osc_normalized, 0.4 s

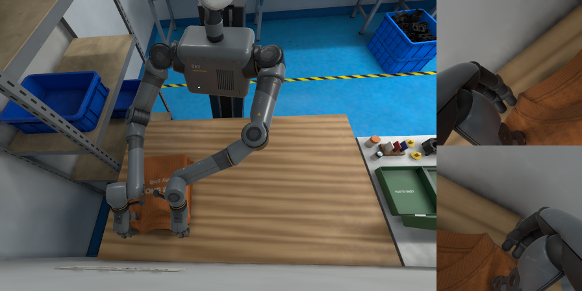R 718 -268 56, -10 1 -100, 99 -8 -10, 36, tips 17 21 124, 26 73 125, 6 73 125, -15 73 121. L 672 -65 56, -10 -2 -99, -98 -17 10, 36, tips 17 -20 123, 26 -73 125, 6 -73 124, -15 -73 121. Base. Camera 741 186 957, -46 -16 -87, -19 98 -8

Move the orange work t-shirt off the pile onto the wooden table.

[-0.005, 0.002, -0.034, 0.000, 0.000, 0.000, 0.25, 0.000, 0.000, 0.000, 0.000, 0.000, 0.000, 0.000, 0.000, 0.000, 0.000, 0.000, 0.000, -0.005, 0.000, -0.019, 0.000, 0.000, 0.000, 0.26, -0.006, 0.001, 0.006, 0.000, 0.000, 0.000, 0.000, 0.000, 0.000, 0.000, 0.000, 0.000, 0.000, 0.000, 0.000]
